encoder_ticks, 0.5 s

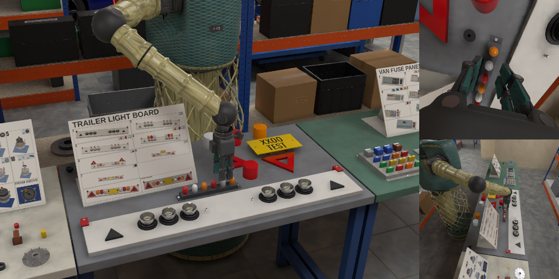R joints 97 36 52 96 -87 -56 -32, 754 -191 76, 1 0 -100, 100 -2 1, 40. Torso joints 814. Base. Camera 2150 -791 1058, -81 32 -49, 36 93 1
3157,2460,2637,3144,1054,1414,1687,40,814,0,0,2048

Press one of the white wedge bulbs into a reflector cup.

3136,2445,2624,3125,1046,1438,1690,40,814,0,0,2048
